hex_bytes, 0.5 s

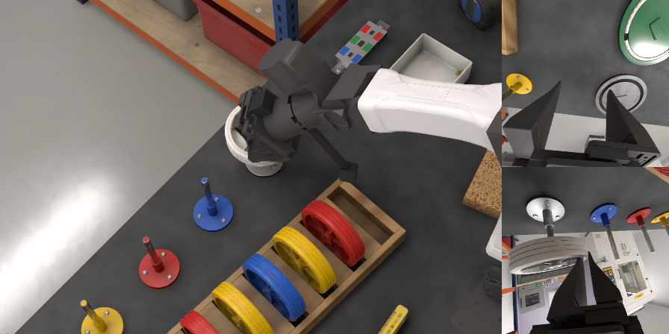R -77 1089 614, -72 68 10, -20 -8 -98, 10. L -360 1082 212, 1 100 -5, -65 -3 -76, 75. Camera 1996, -7 88 48, 100 8 0

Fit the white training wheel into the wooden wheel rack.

7978147837FA81580AFF18007FE800800800801000
